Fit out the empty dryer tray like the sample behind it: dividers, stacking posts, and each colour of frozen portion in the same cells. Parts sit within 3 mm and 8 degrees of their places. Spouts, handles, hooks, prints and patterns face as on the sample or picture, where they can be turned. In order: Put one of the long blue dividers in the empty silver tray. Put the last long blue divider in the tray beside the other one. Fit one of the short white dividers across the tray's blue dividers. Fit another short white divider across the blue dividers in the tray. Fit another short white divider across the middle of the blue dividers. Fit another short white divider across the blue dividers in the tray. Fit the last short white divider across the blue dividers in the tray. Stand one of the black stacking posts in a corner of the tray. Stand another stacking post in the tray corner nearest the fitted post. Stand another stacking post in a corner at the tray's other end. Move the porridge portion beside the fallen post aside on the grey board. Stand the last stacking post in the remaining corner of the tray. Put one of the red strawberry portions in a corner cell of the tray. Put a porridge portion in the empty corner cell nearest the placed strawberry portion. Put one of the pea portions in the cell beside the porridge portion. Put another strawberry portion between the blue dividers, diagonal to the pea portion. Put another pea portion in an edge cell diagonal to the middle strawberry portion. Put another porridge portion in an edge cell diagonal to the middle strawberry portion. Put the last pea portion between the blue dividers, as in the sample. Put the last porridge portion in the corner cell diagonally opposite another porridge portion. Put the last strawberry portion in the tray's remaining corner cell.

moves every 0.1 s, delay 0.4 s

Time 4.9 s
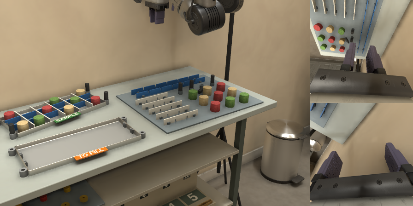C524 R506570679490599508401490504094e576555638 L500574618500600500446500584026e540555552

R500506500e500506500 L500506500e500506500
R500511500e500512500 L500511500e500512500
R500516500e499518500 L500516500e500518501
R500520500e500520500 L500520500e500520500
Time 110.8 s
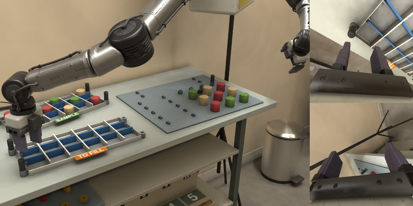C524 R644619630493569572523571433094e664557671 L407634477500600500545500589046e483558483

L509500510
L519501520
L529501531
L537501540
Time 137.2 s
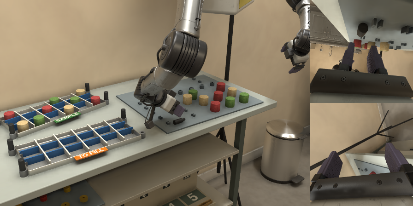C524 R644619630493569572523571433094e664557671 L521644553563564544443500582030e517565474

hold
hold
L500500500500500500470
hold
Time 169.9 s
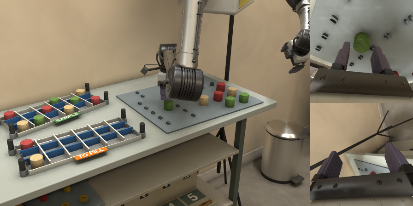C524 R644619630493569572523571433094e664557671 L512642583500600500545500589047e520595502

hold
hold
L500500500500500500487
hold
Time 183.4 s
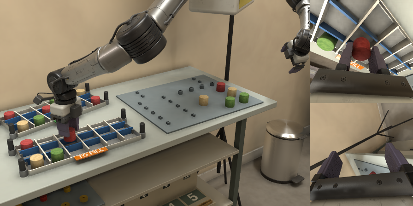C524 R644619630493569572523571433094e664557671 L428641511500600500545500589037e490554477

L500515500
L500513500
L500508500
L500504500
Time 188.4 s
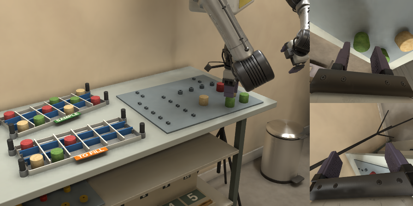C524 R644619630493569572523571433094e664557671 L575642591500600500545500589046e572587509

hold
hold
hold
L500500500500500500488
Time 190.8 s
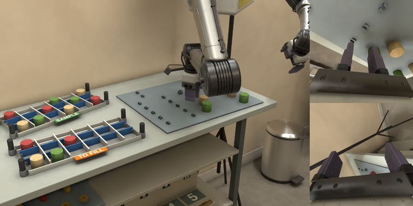C524 R644619629493569572523571433094e664557671 L531638572500600500545500589033e543586492

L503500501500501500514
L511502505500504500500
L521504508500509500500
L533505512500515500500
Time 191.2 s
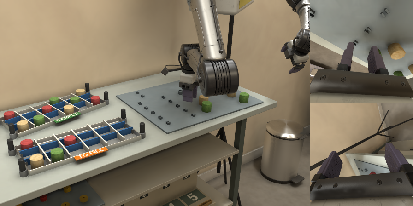C524 R644619630493569572523571433094e664557671 L532639573500600500545500589033e543586492

L536505513500517500500
L530504511500513500500
L519503507500507500500
L509501503
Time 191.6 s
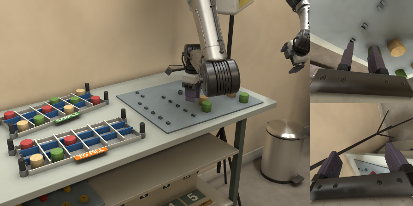C524 R644619630493569572523571433094e664557671 L538640575500600500554500584037e546588494

hold
hold
L499507501
L499513501
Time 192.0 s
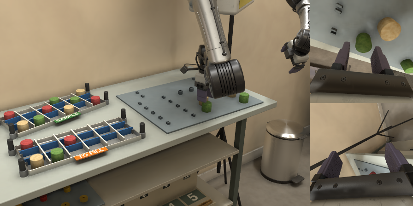C524 R644619630493569572523571433094e664557671 L550641579500600500567500574047e550589497

L499515501
L499514500
L500508500
L500503500
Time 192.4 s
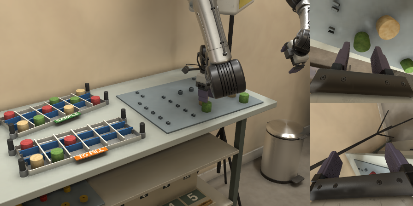C524 R644619630493569572523571433094e664557671 L550642579500600500567500574047e550589498

hold
hold
L500499500500500500487
hold
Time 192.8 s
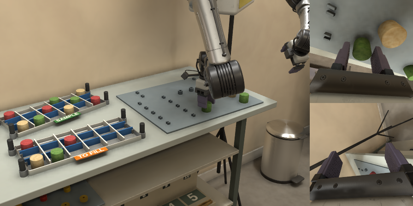C524 R644619630493569572523571433094e664557671 L550648579500600500567500575047e549590498

L500500500
hold
hold
hold
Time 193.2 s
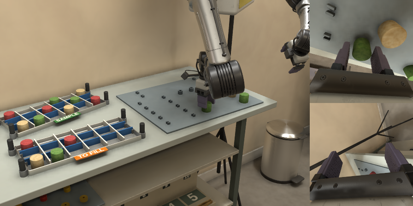C524 R644619630493569572523571433094e664557671 L550648579500600500567500575047e549590498

L500499500
L498492499500500500496
L492484497
L476481490e482496489
L460482483e469493483
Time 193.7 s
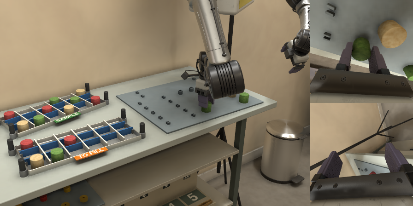C524 R644619630493569572523571433094e664557671 L550648579500600500567500575037e549590498

L448487478
L444493476
L443497475
L441500475
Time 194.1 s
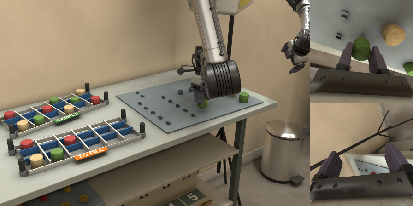C524 R645619630493569572523571434094e664557671 L543641577500600500567500575037e546589496

L441500476
L442500476
L443500475
L442500475
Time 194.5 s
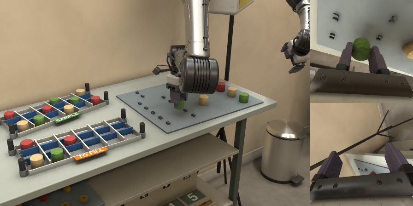C524 R644619630493569572523571433094e664557671 L515639565500600500567500574037e524580485

L442500475
L442500475
L441500475
L442500476
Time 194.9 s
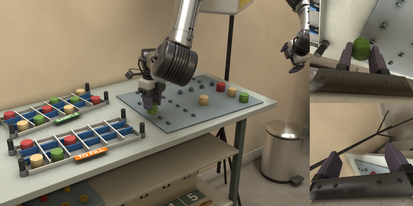C524 R644619630493569572523571433094e664557671 L489639554500600500567500575037e508569478

L442500476
L442501475
L446502476
L451503479
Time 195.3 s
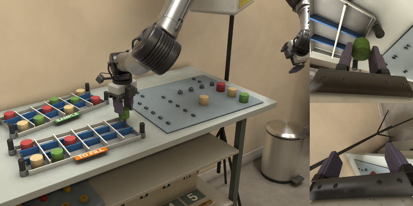C524 R644619630493569572523571433094e664557671 L467639545500600500567500575037e499561477

L464505485
L478506491
L491504496
L498502499
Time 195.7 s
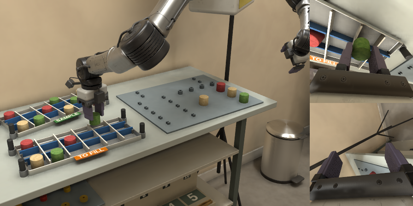C524 R644619630493569572523571433094e664557671 L440639534500600500567500575037e490559479

hold
hold
L500504500
L500509500
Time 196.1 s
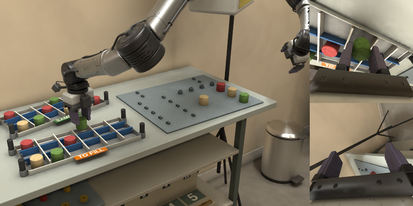C524 R644619630493569572523571433094e664557671 L433641531500600500567500575037e489561481

L501514500
L501515500
L500512500
L499508500
L500504500
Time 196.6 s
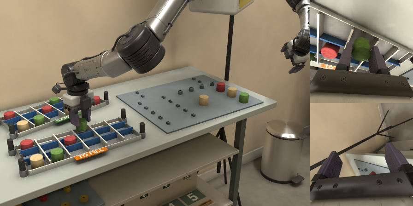C524 R644619630493569572523571433094e664557671 L433643531500600500567500575037e489563482

hold
hold
L500500500
L500500500500500500510
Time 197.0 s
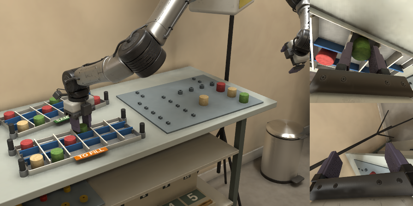C524 R644619630493569572523571433094e664557671 L433649531500600500567500575037e490566484

L500500500500500500509
hold
hold
L500499500
L500492500
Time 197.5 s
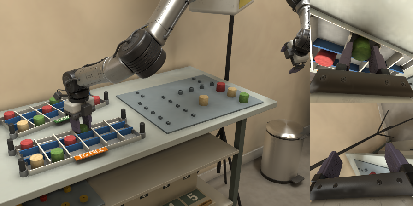C524 R644619630493569572523571433094e664557671 L434649531500600500567500575037e490566484

L502483501
L513477507
L527476515500499500500
L541483523500498499500
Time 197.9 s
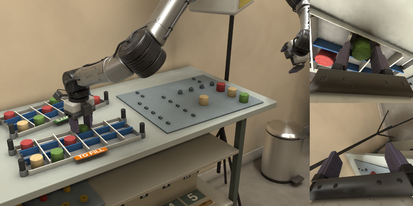C524 R644619630493569572523571433094e664557671 L434648532500600500567500575046e490566484

L550491529500497499500
L554497531500497500500
L555500531500497500500
L554501531500496500500
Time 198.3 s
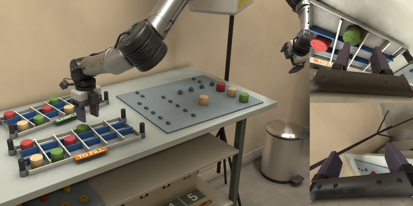C524 R644619630493569572523571433094e664557671 L442639536499600500566501575046e490560480

L553500531501496500500
L554500530501496499500
L554500530500496499500
L553500531500495500500
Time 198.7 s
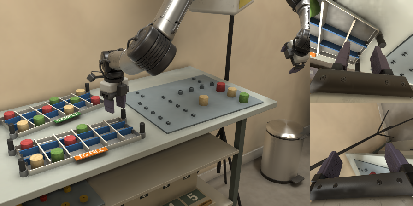C524 R644619630493569572523571433094e664557671 L465637549499600499562501578046e496563479

L554500531500495500500
L554501530500496500500
L554501530500496499500
L553500531500496499500
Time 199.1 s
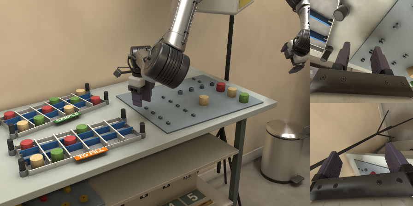C524 R644619630493569572523571433094e664557671 L489637562500600500557500582046e506574483

L554500531500496500500
L554500531500497500500
L553501530500497500500
L550504528500497500500
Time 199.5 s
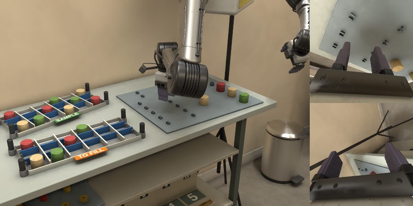C524 R644619630493569572523571434094e664557671 L513637575500600500551500586046e521588493

L545506525
L532508518
L518510511500499500500
L507507504
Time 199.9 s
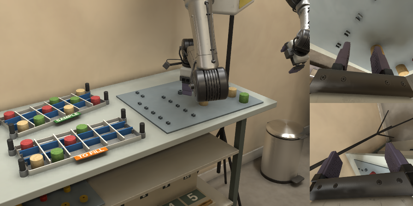C524 R644619630493569572523571434094e664557671 L536638588500600500546500589046e540597505

hold
hold
L500500500
L500501500
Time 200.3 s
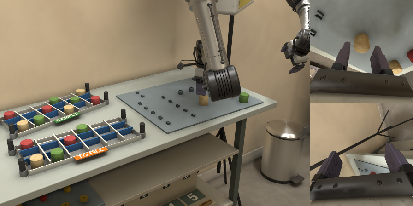C524 R644619630493569572523571434094e664557671 L548642595499600500545501589046e551599514

L500506499e495500498
L500512498
L500514499
L501513500
L500508501
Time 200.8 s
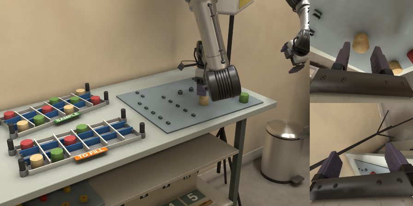C524 R644619630493569572523571433094e664557671 L549642595500600500545500589046e551599514

hold
hold
hold
L500500500500500500488
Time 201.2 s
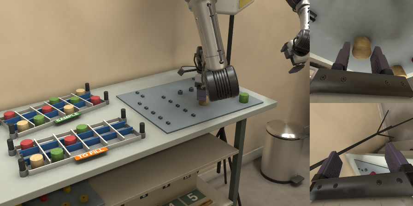C524 R644619630493569572523571433094e664557671 L549648595500600500545501589046e550599513

hold
hold
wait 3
L500495499
L499487498500500500496
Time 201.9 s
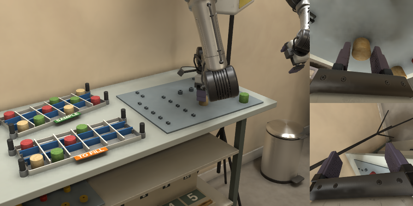C524 R644619630493569572523571433094e664557671 L549648595500600500545500589038e549599513

L492478493
L481470483
L468472472
L459481464e468486465
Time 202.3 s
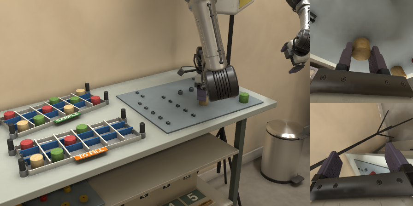C524 R644619630493569572523571433094e664557671 L549647595500600500545500589037e550599513

L455490460500500500500
L453496459
L453499458
L453500459
